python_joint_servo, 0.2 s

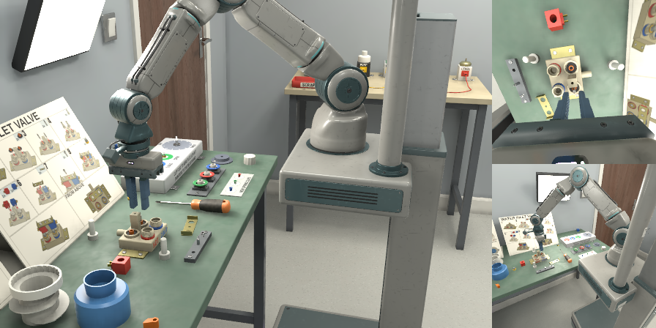R joints -25 46 25 96 -26 44 -27, 458 369 84, 0 0 -100, 100 0 0, 18. Torso joints 546. Base. Camera -77 1350 603, 26 -90 -36, -96 -28 0
arm.servo_j([-0.440, 0.800, 0.435, 1.682, -0.451, 0.765, -0.476])
arm.gripper.move(0.018)
torso.move(0.546)
base.move(0.000, 0.000, 0.000)

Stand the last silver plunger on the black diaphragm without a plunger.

arm.servo_j([-0.476, 0.759, 0.396, 1.702, -0.393, 0.763, -0.309])
